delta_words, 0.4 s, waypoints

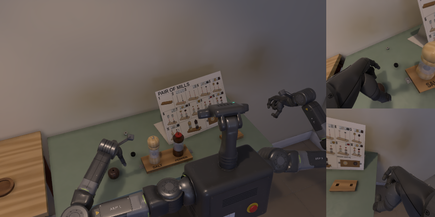R 536 988 1173, -39 92 -3, -6 0 100, 29, tips 16 17 107, 16 77 107, 6 43 74, -10 40 66, -21 40 59. L -221 1044 934, 25 96 12, 43 0 -90, 57, tips 15 3 124, 15 -95 125, 6 -44 74, -10 -40 66, -21 -39 59. Base. Camera 1164, -1 63 78, 100 2 0

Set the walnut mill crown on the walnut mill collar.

R right 0t500500500i500500500m500500499r500500500l500500500 L left 58 down 53 near 23 ccw 7 open 1t500500500i500500500m500500500r500500500l500500500 B500500500
